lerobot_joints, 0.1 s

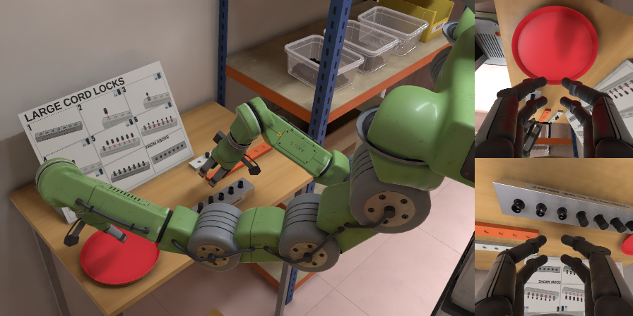R joints -29 7 26 92 124 126 68, 554 7 89, 43 1 -90, -3 100 0, 22, tips 18 -19 147, 18 19 146, -18 19 146, -18 -19 146. L joints 23 35 23 50 143 154 -74, 607 303 105, 3 -45 -89, 100 7 0, 21, tips 18 19 146, 18 -19 146, -18 -18 146, -18 19 147. Torso joints 675. Base. Camera -24 780 943, 42 -64 -64, -81 -58 4
{"right_j1.pos": -28.9, "right_j2.pos": 7.0, "right_j3.pos": 25.8, "right_j4.pos": 91.7, "right_j5.pos": 123.9, "right_j6.pos": 126.0, "right_j7.pos": 68.4, "right_grip.pos": 17, "right_thumb_x.pos": 18.3, "right_thumb_y.pos": -18.6, "right_thumb_z.pos": 146.9, "right_index_x.pos": 18.4, "right_index_y.pos": 19.2, "right_index_z.pos": 146.5, "right_middle_x.pos": -18.4, "right_middle_y.pos": 18.8, "right_middle_z.pos": 146.4, "right_ring_x.pos": -18.4, "right_ring_y.pos": -18.6, "right_ring_z.pos": 146.3, "left_j1.pos": 22.9, "left_j2.pos": 35.5, "left_j3.pos": 22.8, "left_j4.pos": 50.4, "left_j5.pos": 143.2, "left_j6.pos": 153.8, "left_j7.pos": -73.5, "left_grip.pos": 17, "left_thumb_x.pos": 18.3, "left_thumb_y.pos": 18.5, "left_thumb_z.pos": 146.1, "left_index_x.pos": 18.4, "left_index_y.pos": -18.9, "left_index_z.pos": 146.2, "left_middle_x.pos": -18.4, "left_middle_y.pos": -18.4, "left_middle_z.pos": 146.4, "left_ring_x.pos": -18.4, "left_ring_y.pos": 18.8, "left_ring_z.pos": 146.6, "t1.pos": 675.5, "forward.pos": 0.0, "left.pos": 0.0, "turn_left.pos": 0.0}

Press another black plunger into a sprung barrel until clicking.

{"right_j1.pos": -27.1, "right_j2.pos": 7.7, "right_j3.pos": 25.8, "right_j4.pos": 90.7, "right_j5.pos": 119.5, "right_j6.pos": 128.0, "right_j7.pos": 73.5, "right_grip.pos": 17, "right_thumb_x.pos": 18.3, "right_thumb_y.pos": -18.5, "right_thumb_z.pos": 146.9, "right_index_x.pos": 18.4, "right_index_y.pos": 18.4, "right_index_z.pos": 147.1, "right_middle_x.pos": -18.4, "right_middle_y.pos": 18.8, "right_middle_z.pos": 146.4, "right_ring_x.pos": -18.4, "right_ring_y.pos": -17.9, "right_ring_z.pos": 145.9, "left_j1.pos": 22.9, "left_j2.pos": 35.5, "left_j3.pos": 22.8, "left_j4.pos": 50.4, "left_j5.pos": 143.2, "left_j6.pos": 153.8, "left_j7.pos": -73.5, "left_grip.pos": 17, "left_thumb_x.pos": 18.3, "left_thumb_y.pos": 19.1, "left_thumb_z.pos": 146.0, "left_index_x.pos": 18.4, "left_index_y.pos": -19.1, "left_index_z.pos": 146.3, "left_middle_x.pos": -18.4, "left_middle_y.pos": -18.2, "left_middle_z.pos": 146.7, "left_ring_x.pos": -18.4, "left_ring_y.pos": 18.9, "left_ring_z.pos": 146.6, "t1.pos": 675.5, "forward.pos": -0.1, "left.pos": -0.1, "turn_left.pos": 0.0}
